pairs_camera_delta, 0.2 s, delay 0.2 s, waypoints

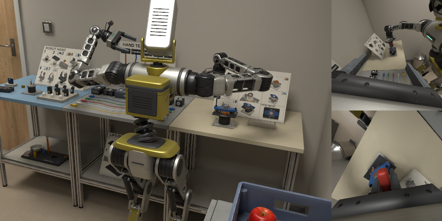R 282 -80 1806, -3 94 35, -51 -31 80, 17. L -198 -367 1830, 94 35 -4, -29 69 -66, 110. Base. Camera 704, 3 -94 -35

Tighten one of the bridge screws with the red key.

R: position x=+1 y=+1 z=+0 rotation rx=-0.9 ry=+25.3 rz=+9.4 grip=-17 | L: position x=+0 y=+0 z=+0 | base forward=+0 left=+0 turn_left=+0.0
